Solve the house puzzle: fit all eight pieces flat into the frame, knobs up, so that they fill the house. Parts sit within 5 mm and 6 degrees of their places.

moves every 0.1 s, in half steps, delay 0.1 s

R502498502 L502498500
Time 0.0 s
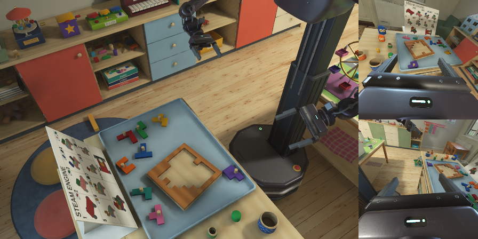C547 R528696528538530412414477455110e561639616 L581692406408536488480483597110e673599399

B501500497
B504500489
B508499478
L498500502 B512499467
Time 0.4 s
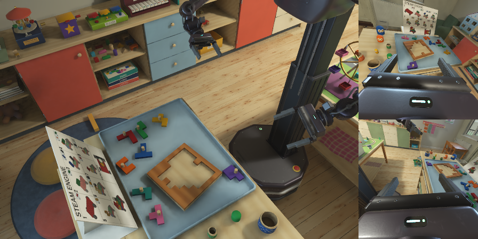C547 R527696530536530411413477457110e562639617 L578692407407536490483483597110e670599398

B516499457
B519498448
B521498440
R502500502 B523498434
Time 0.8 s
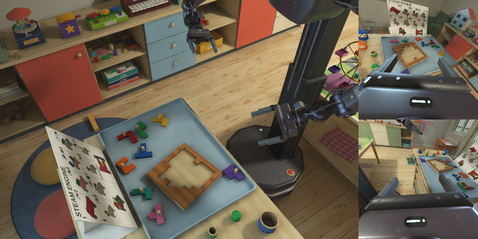C547 R522696542523530407408477470110e568639623 L554692413407536503497483598110e648599392

B525497429
B527496425
B528497424
B528497423
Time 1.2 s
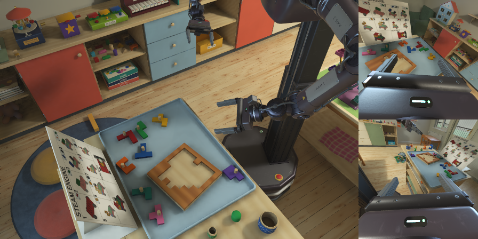C547 R518696562502530405403477491110e580639631 L520692430410536524519483597110e608599388

B527497424
B526497427
B524497432
B522497438
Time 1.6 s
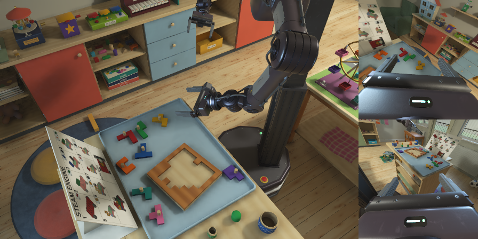C547 R518696586477530407404477516110e598639637 L487692457419537546543483589110e556599396

B519498445
B516499453
B513499462
B510499473
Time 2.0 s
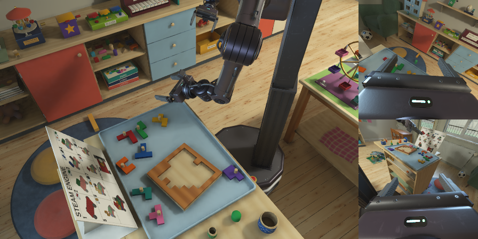C547 R522696600464530412408477530110e609639638 L472692477427537557555483581110e530599406

B506500484
hold
hold
B500500500
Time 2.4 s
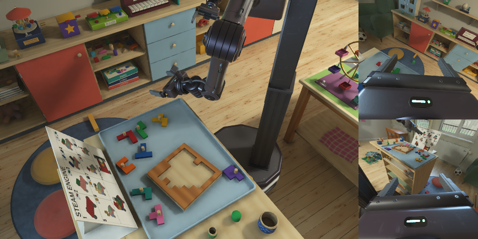C547 R522696602461530413408477533110e611639638 L469692481428537560558483580110e525599408

R502502498 L502504500
R500516502e496516499 L500514502e500516500
R500530502e498532500 L500528502e498530500
R500540500e498542500 L500540500e500542500
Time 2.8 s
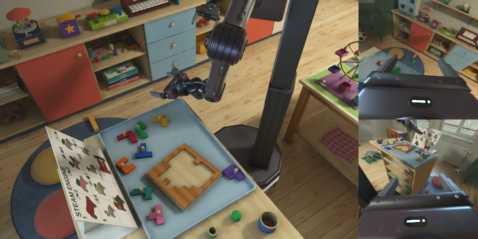C547 R523699602461530413409477533110e610640638 L469695481429537560558483580110e526601408

R502548498e494544499 L502550498e504552499
R502546498e496542499 L504546499e504548501
R502542498e496542499 L502540500e500542500
R504540501e498540500 L502540498e500540500
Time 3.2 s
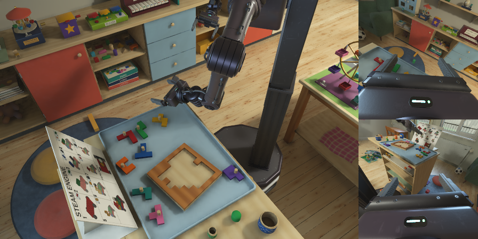C547 R522711602461530413409477533110e609652637 L469706481429537560558483580110e526614408

R502536500e500540500 L502536500e500538500
R502538500e500540500 L504538501e500538500
R502540498e498542500 L502540500e500542500
R502538498e498540500 L502538498e500540500
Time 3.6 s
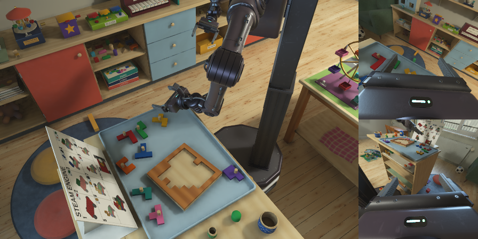C547 R523719602461530413409477533110e609659637 L469714481429537560558483580110e526620408

R502536500e500538500 L502534498e498536500
R502528500e504536503 L502528500e494530501
R502514500e504526501 L500514500e494516501
L502502500
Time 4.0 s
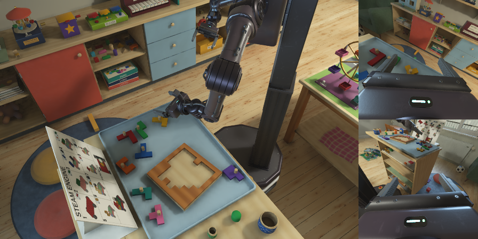C547 R523726602461530413408477533110e610668638 L469721481428536560558483580110e525629408

hold
hold
hold
hold
L500500500
